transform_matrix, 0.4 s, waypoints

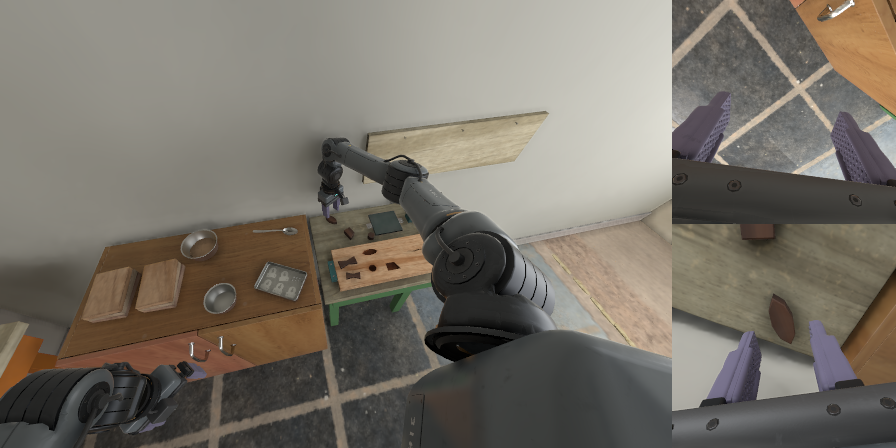R 400 -674 77, 0 1 -100, 44 90 1, 46. L 520 18 177, 3 -5 -100, -32 -95 4, 94. Base. Head -72 53. Camera 183 -71 828, 19 -58 -80, -95 -31 0
right matrix: -0.897 0.443 -0.001 0.400 0.443 0.897 0.009 -0.674 0.005 0.008 -1.000 0.077; gripper: 0.046
left matrix: 0.947 -0.320 0.029 0.520 -0.318 -0.946 -0.055 0.018 0.045 0.043 -0.998 0.177; gripper: 0.094
base: 0.000 0.000 0.000
head: -1.257 0.921

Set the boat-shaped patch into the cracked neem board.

right matrix: -0.882 0.471 0.000 0.402 0.471 0.882 -0.007 -0.680 -0.003 -0.006 -1.000 0.027
left matrix: 0.947 -0.320 0.028 0.520 -0.318 -0.946 -0.055 0.018 0.044 0.043 -0.998 0.177
head: -1.256 0.920
